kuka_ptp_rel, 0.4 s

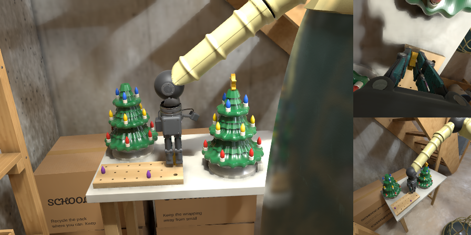R joints 116 19 43 98 -66 -52 -5, 755 -46 48, 1 0 -100, -91 41 -1, 18. Torso joints 619. Base. Camera -21 276 504, 85 -37 -36, -42 -91 -6

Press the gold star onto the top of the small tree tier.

PTP_REL {A1 0.24, A2 0.02, A3 0.16, A4 -0.04, A5 0.48, A6 -0.38, A7 -0.20}
GRIP(0.0)
